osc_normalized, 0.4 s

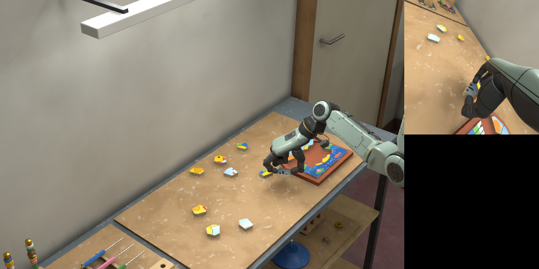R 509 -15 60, 0 0 -100, 77 64 0, 25, tips 23 26 129, 22 86 131, 8 54 76, -13 52 68. Base. Camera -359 1302 1227, 58 -61 -54, -74 -68 -2

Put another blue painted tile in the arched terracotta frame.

[0.103, -0.350, -0.012, -0.002, 0.000, 0.751, 0.83, 0.000, 0.000, 0.000, 0.000, 0.000, 0.000, 0.000, 0.000, 0.000, 0.000, 0.000, 0.000, 0.000, 0.000, 0.000]
